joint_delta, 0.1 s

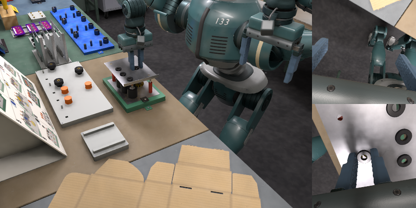R joints 130 41 -114 127 -64 77 2, 331 -138 115, 1 1 -100, 96 -27 0, 22. L joints 156 66 -115 111 -52 115 -133, 309 319 284, 0 0 -100, 0 -100 0, 110. Torso joints 254. Base. Camera 958 595 657, -57 -57 -60, -71 70 0

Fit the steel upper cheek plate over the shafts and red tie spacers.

R511514499521509505500478 B500500500
